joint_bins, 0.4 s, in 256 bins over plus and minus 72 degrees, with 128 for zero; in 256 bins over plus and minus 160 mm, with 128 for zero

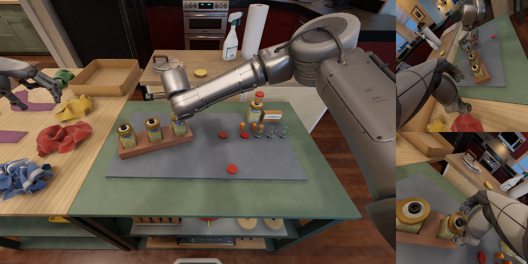R joints 100 26 -103 99 57 -64 104, 674 89 150, 0 -1 -100, 100 7 0, 67, tips 12 9 134, 25 92 136, 7 92 135, -11 44 71. L joints 38 96 -22 102 124 -73 -38, 545 481 305, 0 0 -100, -54 84 0, 67, tips 12 -9 134, 25 -93 136, 7 -93 135, -11 -43 71. Torso joints 680. Base. Head 0 46. Camera 136 3 599, 69 0 -72, 0 -100 0

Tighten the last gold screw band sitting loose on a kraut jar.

131 137 120 124 148 181 52 166 128 128 128 128 128 128 128 128 128 128 128 128 128 128 128 128 128 128 128 167 128 128 128 128 128 128 128 128 128 128 128 128 128 128 128 128 128 128
